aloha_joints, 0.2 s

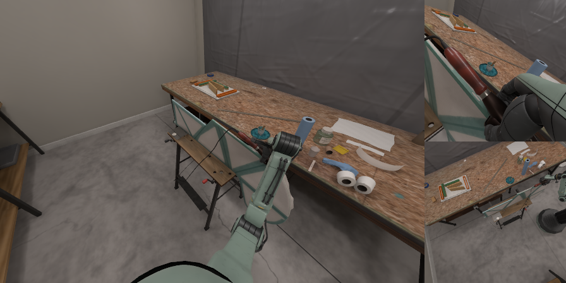R joints 65 36 113 11 -109 8, 399 -520 1031, 18 5 -98, 47 -88 5, 41, tips 20 36 148, 27 90 149, 6 102 149, -16 97 145. Torso joints 568. Base. Head -31 40. Camera 103 -44 1558, 65 -39 -65, -52 -86 0
[1.134, 0.622, 1.976, 0.196, -1.899, 0.132, 0.35, 0.020, 0.036, 0.148, 0.027, 0.090, 0.149, 0.006, 0.102, 0.149, -0.016, 0.097, 0.145, 0.568, 0.000, 0.000, 0.000, -0.542, 0.704]

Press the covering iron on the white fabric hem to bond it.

[1.150, 0.614, 1.978, 0.215, -1.894, 0.138, 0.22, 0.021, 0.065, 0.137, 0.027, 0.080, 0.148, 0.007, 0.091, 0.147, -0.015, 0.090, 0.144, 0.568, 0.000, 0.000, 0.000, -0.543, 0.704]
